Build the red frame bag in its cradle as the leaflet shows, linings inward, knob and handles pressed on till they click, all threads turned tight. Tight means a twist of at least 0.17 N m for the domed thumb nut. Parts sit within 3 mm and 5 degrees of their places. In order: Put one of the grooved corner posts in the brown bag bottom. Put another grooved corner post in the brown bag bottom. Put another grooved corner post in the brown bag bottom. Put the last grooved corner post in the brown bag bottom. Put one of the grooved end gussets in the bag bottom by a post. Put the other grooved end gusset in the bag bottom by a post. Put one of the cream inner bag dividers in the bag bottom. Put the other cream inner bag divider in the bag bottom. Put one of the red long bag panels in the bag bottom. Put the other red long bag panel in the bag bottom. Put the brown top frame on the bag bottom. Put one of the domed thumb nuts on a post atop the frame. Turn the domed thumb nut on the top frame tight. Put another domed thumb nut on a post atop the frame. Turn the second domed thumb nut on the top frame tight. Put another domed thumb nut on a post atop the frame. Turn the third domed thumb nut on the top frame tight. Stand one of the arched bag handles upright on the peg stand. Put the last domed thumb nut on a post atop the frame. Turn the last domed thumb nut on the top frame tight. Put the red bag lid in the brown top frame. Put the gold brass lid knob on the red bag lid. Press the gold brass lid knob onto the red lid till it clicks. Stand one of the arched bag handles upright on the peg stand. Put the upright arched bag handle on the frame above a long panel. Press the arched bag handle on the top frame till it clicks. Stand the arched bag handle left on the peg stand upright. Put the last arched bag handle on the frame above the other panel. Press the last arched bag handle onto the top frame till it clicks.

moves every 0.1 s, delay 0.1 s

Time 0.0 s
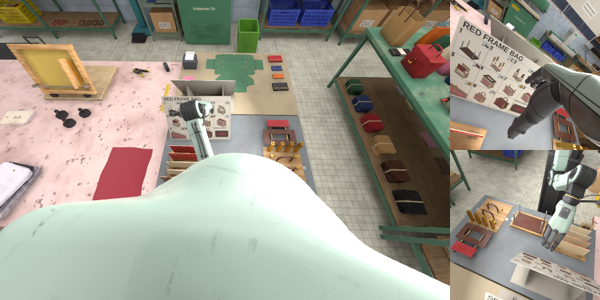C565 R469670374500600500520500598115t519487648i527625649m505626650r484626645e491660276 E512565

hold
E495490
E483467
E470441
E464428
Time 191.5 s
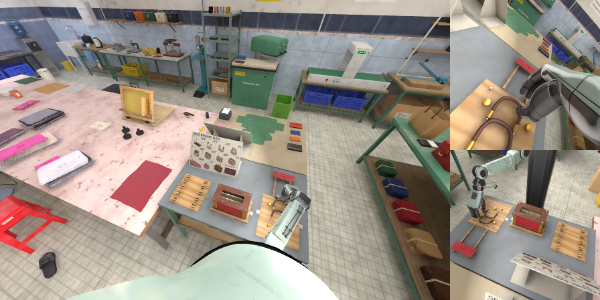C546 R596731363500600500533500594026t519534649i530579650m508578650r487548580e531662271 E523546

R501512500t500504500i500495500m500495500
R500507499t500504500i500495500m500495500
Rt500504500i500495500m500495500
Rt500504500i500495500m500495500
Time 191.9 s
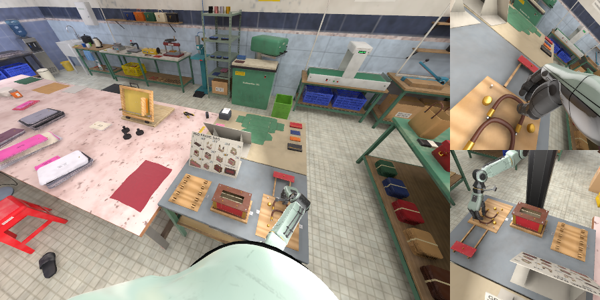C546 R596734363500600500533500594015t520539649i530574650m508572650r487548580e532662272 E523546

Rt500504500i500495500m500495500
Rt500504500i500495500m500495500
Rt500504500i500495500m500495500
R499500500t500504500i500495500m500495500
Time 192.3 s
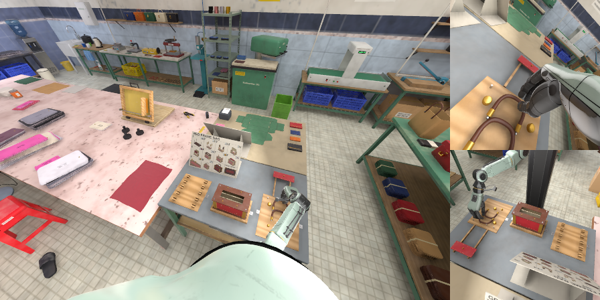C546 R596734363500600500533500594005t520543649i531568650m508566650r487548580e532662271 E523546

R499499500t500505500i500495500m500496500
R500493500t500505500i500495500m500497500
R500486500t500505500i500497500
R500480500t500503499i500498499m500498499r500500499
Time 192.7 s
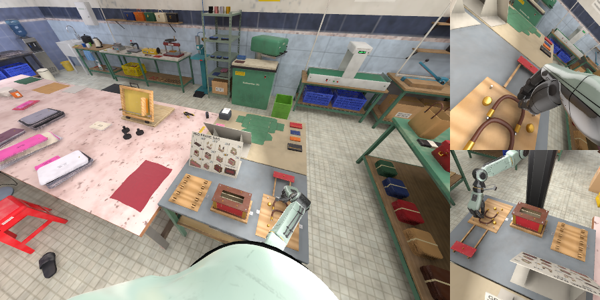C546 R596731363500600501533500594000t520548649i531562650m508562650r487548580e531662271 E523546

R500474500t500506498i499496499m500497499r500500497
R500464499t500508497i499495498m500496498r500500496
R500456495t500504499i499497499m500498499
R501456484t500503499i500498499r500500497
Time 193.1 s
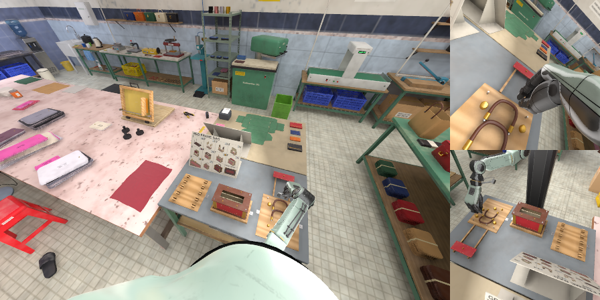C546 R596715362500600501533499594000t520550648i531561650m508561650r487549576e530663270 E523546

R500462472r500500497
R494483460r500501497
R488503452499501500500
R483515450
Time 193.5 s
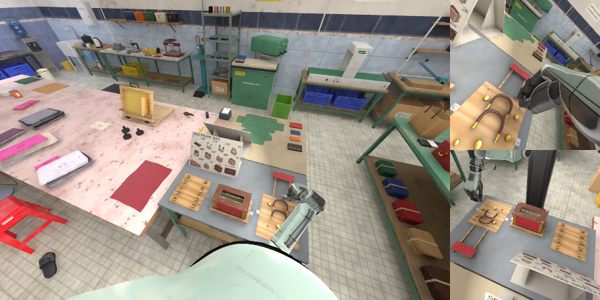C546 R593707346501600501534499594000t520549648i531561650m508561650r487549573e523667260 E523546

R479518452
R477520453
R477522454
R478525456
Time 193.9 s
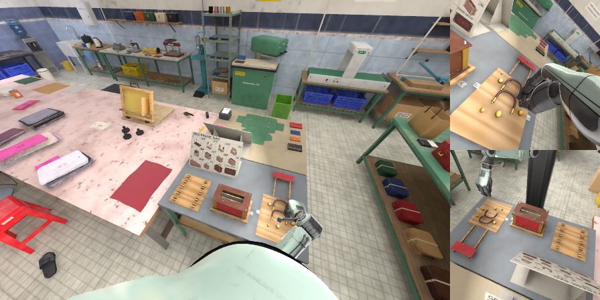C546 R583715325501600501534499594000t520549648i531561650m508561650r487549573e508670245 E523546

R479526460
R485527471
R491527483
R496522493499501501500
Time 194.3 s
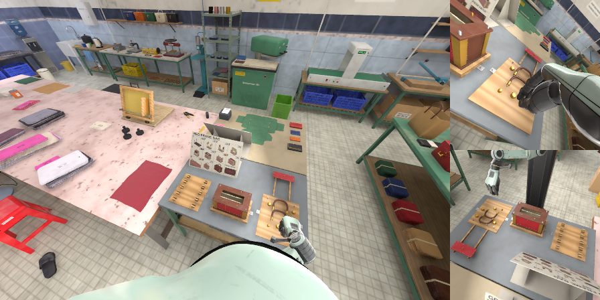C546 R577727312500600501534499594000t520549648i531561650m508561650r487549573e497670238 E523546

R499515498
R500507500
hold
hold
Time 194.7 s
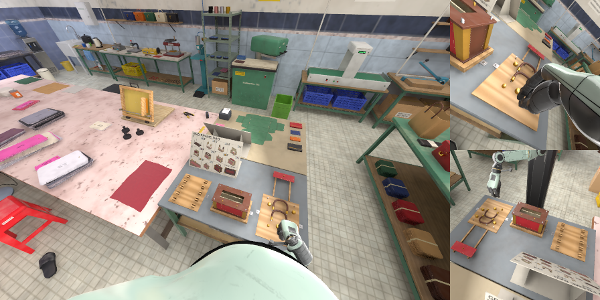C546 R576731311499600500535500594000t520549648i531561650m508561650r487549573e496670238 E523546

hold
hold
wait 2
R504501511500495499500t500501500i499501500m500501500r500500501
R508504524500489499500t500491500i501510501m500511500r500499503
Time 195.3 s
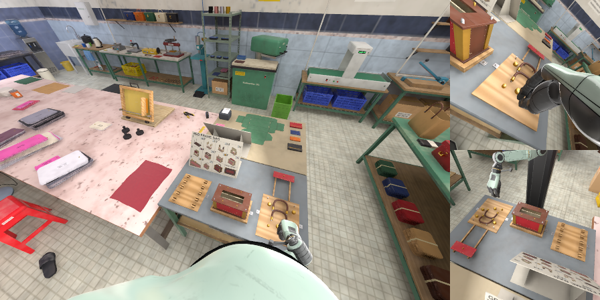C546 R576731312500600500534500594000t520549648i531561650m508561650r487549573e498670239 E523546

R512508533500485500500t500480501i501519501m501521502r500499506
R513513534500485500500t500477500i501523501m500522500r500499506
R509519526500489500500i499516499m500516500
R504523514501493500500i499509499
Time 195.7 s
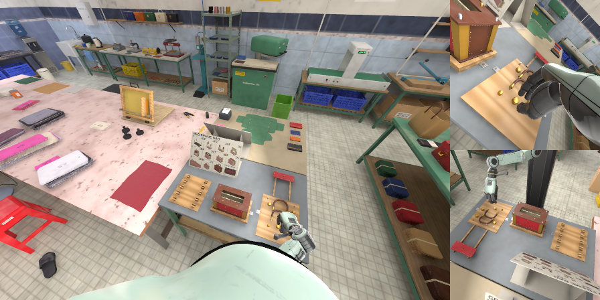C546 R581736325500600499513501599033t520530649i532581651m509582650r487548579e512670248 E523546

R501519505
R500513500
R500507499
R500503500
